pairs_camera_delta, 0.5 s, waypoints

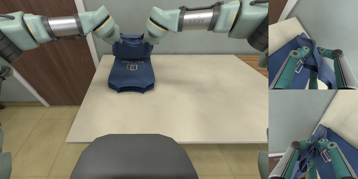R 89 -279 566, 3 -26 97, -1 97 26, 6, tips 0 -7 148, 3 10 144, -14 5 147. L -105 -284 570, 3 -26 96, 2 -96 -26, 7, tips 0 17 145, 8 -1 144, -8 -4 145. Base. Head 0 45. Camera 1245, 0 -70 -71

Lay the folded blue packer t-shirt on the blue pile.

R: position x=-3 y=+151 z=-1 rotation rx=-4.7 ry=-0.1 rz=+0.4 grip=+5 thumb thumb_x=+0 thumb_y=+22 thumb_z=-13 index index_x=-14 index_y=-17 index_z=-12 middle middle_x=+26 middle_y=-11 middle_z=-16 | L: position x=-6 y=+151 z=-1 rotation rx=-4.9 ry=-0.5 rz=+0.1 grip=-7 thumb thumb_x=+0 thumb_y=-14 thumb_z=-7 index index_x=-19 index_y=+7 index_z=-12 middle middle_x=+18 middle_y=+10 middle_z=-12 | base forward=+0 left=+0 turn_left=+0.0
